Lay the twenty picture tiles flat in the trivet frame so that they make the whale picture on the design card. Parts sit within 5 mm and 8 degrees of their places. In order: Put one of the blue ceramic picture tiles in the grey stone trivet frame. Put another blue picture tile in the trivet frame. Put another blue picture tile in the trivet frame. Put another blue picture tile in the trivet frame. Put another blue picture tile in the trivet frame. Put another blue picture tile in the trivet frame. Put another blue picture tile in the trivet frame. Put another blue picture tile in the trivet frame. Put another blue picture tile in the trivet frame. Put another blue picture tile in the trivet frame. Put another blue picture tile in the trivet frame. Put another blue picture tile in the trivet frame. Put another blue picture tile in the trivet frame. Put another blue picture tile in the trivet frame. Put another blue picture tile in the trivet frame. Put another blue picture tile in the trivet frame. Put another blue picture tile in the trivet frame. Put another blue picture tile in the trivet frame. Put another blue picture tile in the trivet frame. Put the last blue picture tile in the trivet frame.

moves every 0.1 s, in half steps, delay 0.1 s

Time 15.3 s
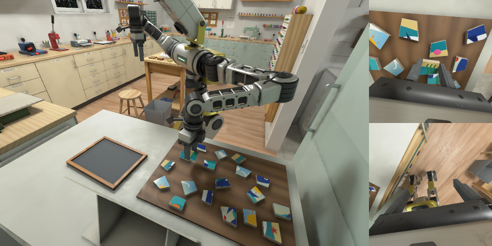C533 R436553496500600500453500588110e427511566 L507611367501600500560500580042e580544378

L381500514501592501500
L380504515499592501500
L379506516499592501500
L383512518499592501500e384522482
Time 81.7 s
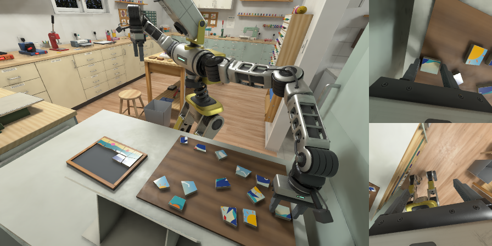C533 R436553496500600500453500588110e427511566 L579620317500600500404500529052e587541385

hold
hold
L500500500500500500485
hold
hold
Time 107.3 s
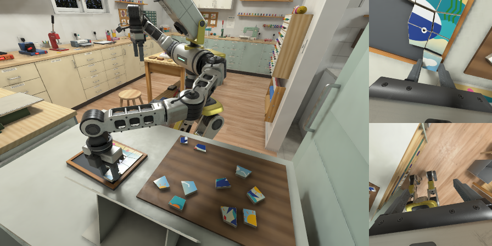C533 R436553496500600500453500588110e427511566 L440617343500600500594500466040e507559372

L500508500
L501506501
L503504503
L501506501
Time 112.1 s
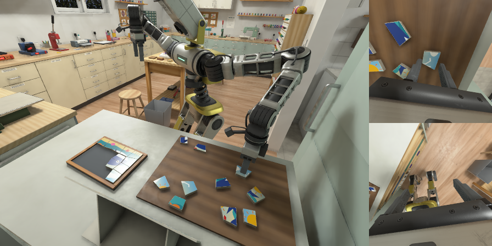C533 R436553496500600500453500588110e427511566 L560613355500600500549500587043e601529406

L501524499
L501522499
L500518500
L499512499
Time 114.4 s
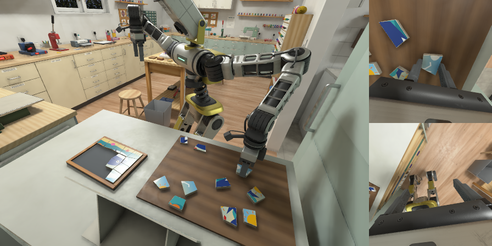C533 R436553496500600500453500588110e427511566 L560617354500600500549500587041e600530404

L463472498500468500500e494502489
L436478497501448501500e485510469
L407488496501432501500e469512445
L387496496500418500500e455518429
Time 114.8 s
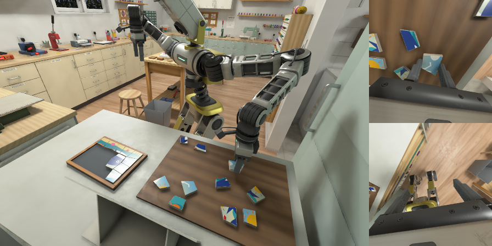C533 R436553496500600500453500588110e427511566 L546611354500600500514500599041e596530398

L375500497500412500500e445530422
L371500495500410500500e438542421
L373500494500410500500
L373500494500408500500
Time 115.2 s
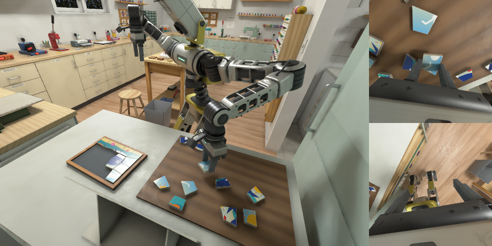C533 R436553496500600500453500588110e427511566 L522611353500600500458500591041e587536385

L374500495500408500500
L371500495497410500500
L371500495497410500500
L371500495499410501500
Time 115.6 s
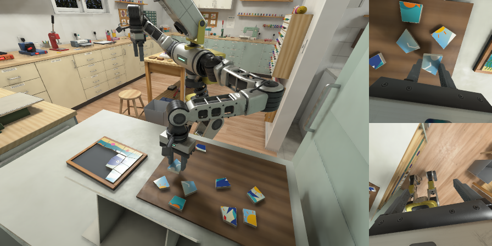C533 R436553496500600500453500588110e427511566 L490611352501600500407501536041e560552368

L373500497500410500500
L371500495500410500500
L371502495499410501500e373524500
L373506497499410501500e373514511
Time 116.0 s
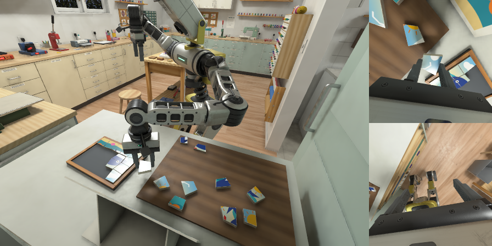C533 R436553496500600500453500588110e427511566 L462611351501600501405501469041e532560366

L373510497499412501500
L378516497499414501500
L398516496499424501500
L424514496499438501500
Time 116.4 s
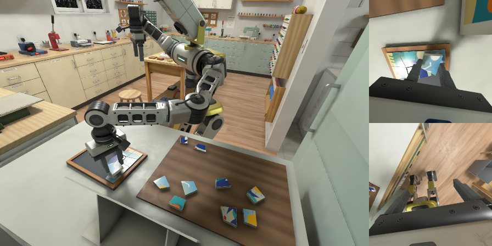C533 R436553496500600500453500588110e427511566 L439614350500600501437501422041e510562371

L453508497499460501500
L477504498499480501500
hold
L499500499
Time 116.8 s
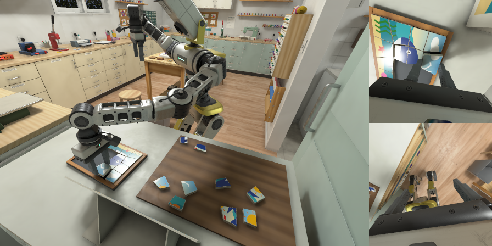C533 R436553496500600500453500588110e427511566 L430615350500600500459500409041e497561377

L500500500500500500500
L500500500
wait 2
L500502500501500499500
L500504500506500497500
L500508500506500497500
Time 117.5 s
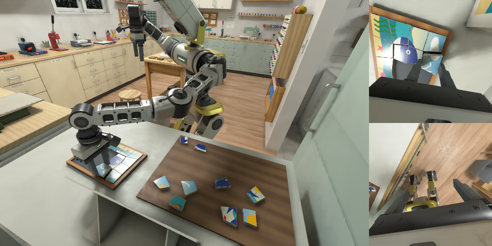C533 R436553496500600500453500588110e427511566 L430616350500600501459501409041e496561378

L501508499
L503508500
L504506501
L503504503504500499500
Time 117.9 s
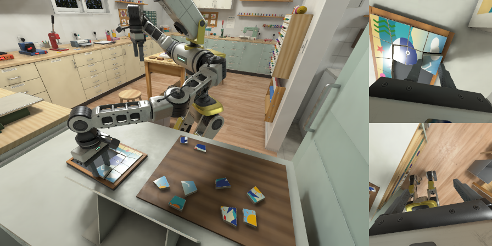C533 R436553496500600500453500588110e427511566 L430617350501600503459503409041e495561379

L501506501508500497500
L500506500508500497500
L500506500
L500504500501500499500
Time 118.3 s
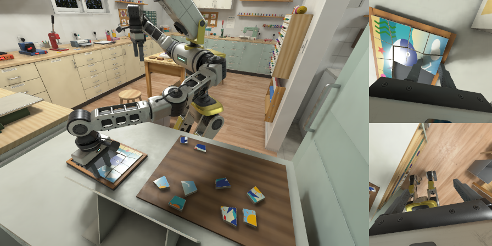C533 R436553496500600500453500588110e427511566 L431619350503600508459509409041e492561381

L500504500
hold
hold
L500502500500500500510
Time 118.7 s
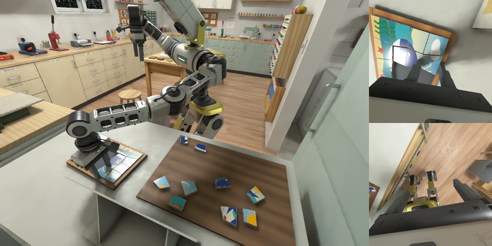C533 R436553496500600500453500588110e427511566 L431619350504600509460509409041e491561382

L500502500500500500503
hold
hold
hold
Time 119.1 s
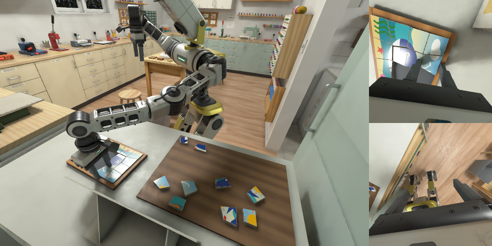C533 R436553496500600500453500588110e427511566 L431620350504600508460509409044e491561382

hold
L500490500
L501480501
L504472504500502500500
L510470510501508501500
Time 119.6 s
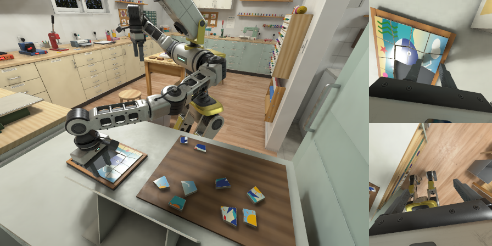C533 R436553496500600500453500588110e427511566 L431616351504600508459509409044e492560380

L522474524500518503500
L535480539497526503500
L545488551496536504500
L552496561494546506500
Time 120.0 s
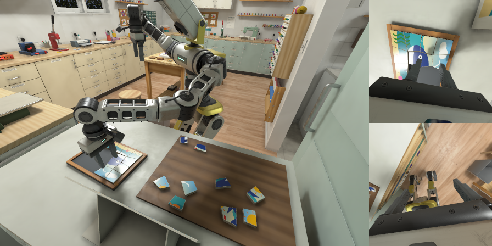C533 R436553496500600500453500588110e427511566 L436611357503600506445507416044e502561374

L559500568494550506500
L569500581494560503500
L578500592494570503500
L582500596499574501500
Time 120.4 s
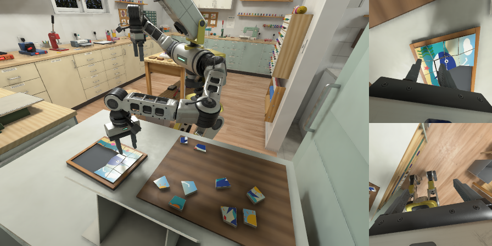C533 R436553496500600500453500588110e427511566 L453611375500600499412500452044e524564367

L584500597501574499500
L582502596501572499500
L578502592501568499500
L565500579501556499500
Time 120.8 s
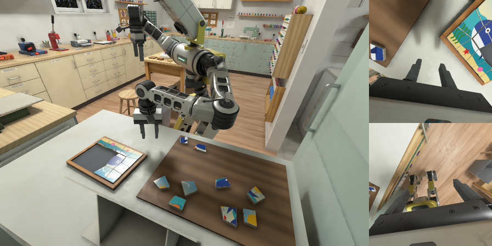C533 R436553496500600500453500588110e427511566 L471611396500600499400500503044e536563366

L549500561501542499500
L530502538501526499500
L514502517501512499500
L504500507
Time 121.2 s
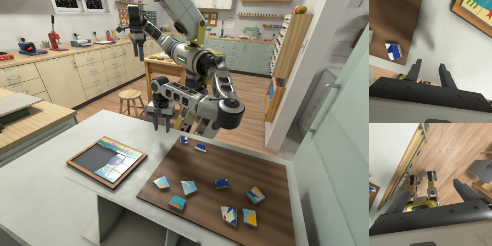C533 R436553496500600500453500588110e427511566 L478611405500600499403500524044e538563366

hold
hold
hold
B500500505
B500500518
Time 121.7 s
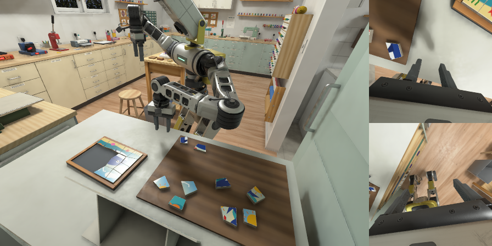C533 R436553496500600500453500588110e427511566 L478611405500600500403500525044e538563366

L501500499 B500500535
B500500550
R500500497 B500500559
B500500560
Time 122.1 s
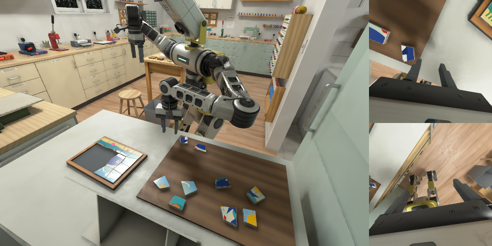C533 R436553486500600500443500582110e420511557 L489611401500600500401500513044e550563368

B500500553
B500500539
B500500522
R500500503
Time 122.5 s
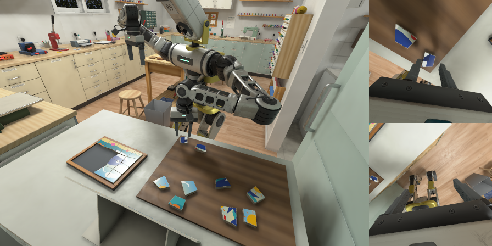C533 R439553473500600500432500573110e411511540 L503611397500600500400500499044e570563374

hold
hold
hold
hold
L500504500
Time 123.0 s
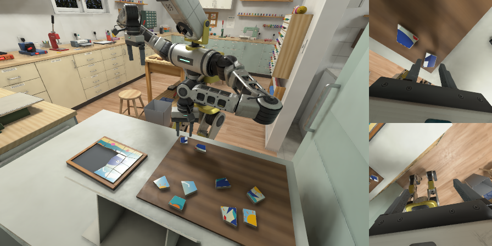C533 R439553473500600500432500573110e411511539 L503611397500600500400500498044e571563375

L500510500
L500512500
L500512500
hold
